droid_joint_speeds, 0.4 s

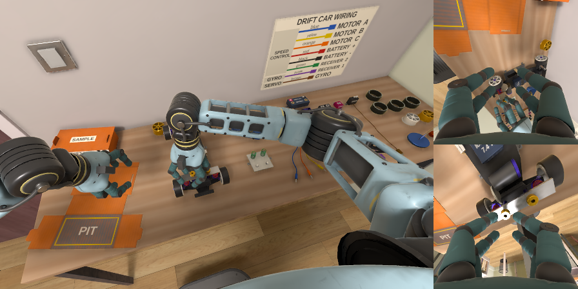R joints 63 24 -75 97 -104 94 11, 409 -29 140, -15 8 -99, -52 -86 1, 23, tips 18 -20 131, 19 19 131, -19 19 131, -19 -19 131. L joints 48 59 -58 132 -122 76 50, 435 140 202, 37 -26 -89, 88 -22 43, 36, tips 19 26 131, 19 -26 131, -19 -26 132, -19 26 131. Torso joints 763. Base. Head -17 53. Camera 125 -21 655, 58 -18 -80, -29 -96 0

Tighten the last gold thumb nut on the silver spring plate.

[0.21, -0.09, -0.26, -0.07, 0.03, 0.12, -1.96, 0.90, -0.001, 0.019, 0.000, 0.000, -0.013, 0.000, 0.000, -0.020, 0.000, 0.000, 0.021, 0.000, 0.00, 0.00, 0.00, 0.00, 0.00, 0.00, 0.00, 0.67, 0.000, 0.000, 0.000, 0.000, 0.000, 0.000, 0.000, 0.000, 0.000, 0.000, 0.000, 0.000, 0.000, 0.000, 0.000, 0.000, 0.00, 0.00]
